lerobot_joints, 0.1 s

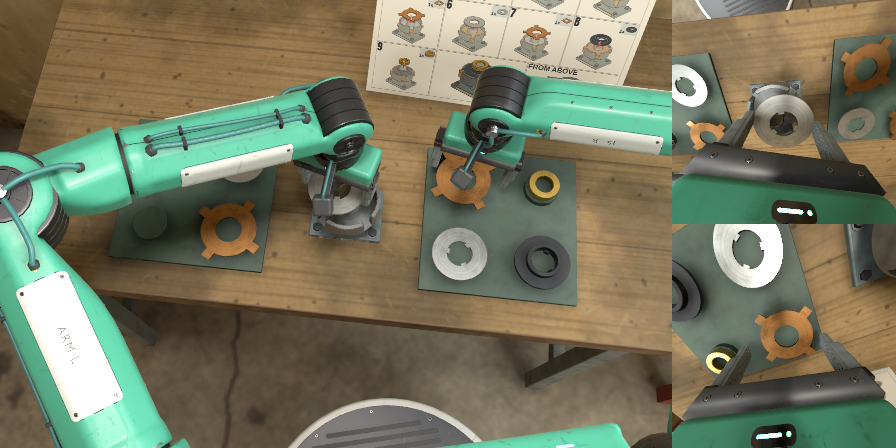R joints 97 40 -108 106 -88 76 -89, 562 -180 59, 0 0 -100, 45 89 0, 102. L joints 102 23 -103 103 99 -80 48, 537 39 120, 0 1 -100, 50 87 0, 85. Torso joints 590. Camera 144 94 1049, 34 -5 -94, -14 -99 0
{"right_j1.pos": 97.5, "right_j2.pos": 40.5, "right_j3.pos": -107.5, "right_j4.pos": 106.1, "right_j5.pos": -88.0, "right_j6.pos": 76.2, "right_j7.pos": -88.9, "right_grip.pos": 93, "left_j1.pos": 102.3, "left_j2.pos": 23.3, "left_j3.pos": -103.4, "left_j4.pos": 103.5, "left_j5.pos": 99.1, "left_j6.pos": -79.6, "left_j7.pos": 48.1, "left_grip.pos": 77, "t1.pos": 589.6}

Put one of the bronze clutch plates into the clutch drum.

{"right_j1.pos": 97.5, "right_j2.pos": 40.5, "right_j3.pos": -107.5, "right_j4.pos": 106.2, "right_j5.pos": -88.0, "right_j6.pos": 76.2, "right_j7.pos": -88.8, "right_grip.pos": 93, "left_j1.pos": 101.4, "left_j2.pos": 21.5, "left_j3.pos": -103.1, "left_j4.pos": 102.5, "left_j5.pos": 98.8, "left_j6.pos": -79.1, "left_j7.pos": 44.5, "left_grip.pos": 68, "t1.pos": 589.5}
